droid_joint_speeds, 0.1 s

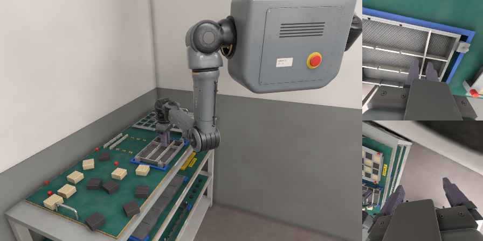R joints 121 22 -123 84 -73 30 149, 560 -173 399, 0 0 -100, 0 -100 0, 94. L joints -9 -1 16 106 10 -96 30, 358 358 38, 0 0 -100, 83 -56 0, 20. Torso joints 535. Base. Camera -725 455 656, 90 -15 -41, -18 -98 -3

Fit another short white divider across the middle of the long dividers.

[0.00, 0.00, 0.00, 0.00, 0.00, 0.00, 0.00, 0.00, 0.07, 0.03, 0.11, 0.17, -0.12, -0.20, -0.27, 0.79, 0.000, 0.000, 0.000, 0.00]
